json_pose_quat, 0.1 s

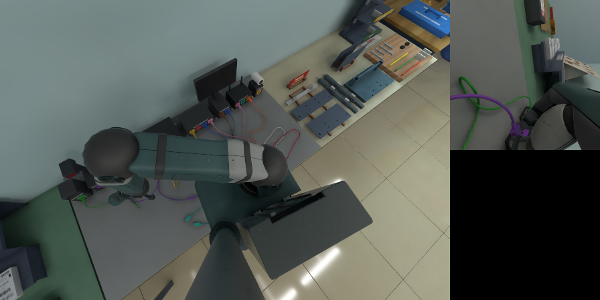R 289 542 93, 58 19 -79, -31 95 0, 4, tips 15 33 124, 16 59 126, 7 45 62. Base. Head -24 69. Camera -9 150 903, 33 -15 -93, -41 -91 0
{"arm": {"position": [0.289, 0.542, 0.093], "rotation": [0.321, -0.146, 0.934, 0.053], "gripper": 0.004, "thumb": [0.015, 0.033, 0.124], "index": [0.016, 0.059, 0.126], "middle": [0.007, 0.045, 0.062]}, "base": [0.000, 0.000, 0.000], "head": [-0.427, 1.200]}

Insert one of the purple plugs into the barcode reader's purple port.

{"arm": {"position": [0.291, 0.559, 0.097], "rotation": [0.318, -0.146, 0.935, 0.053], "gripper": 0.000, "thumb": [0.016, 0.042, 0.122], "index": [0.017, 0.050, 0.124], "middle": [0.007, 0.045, 0.063]}}
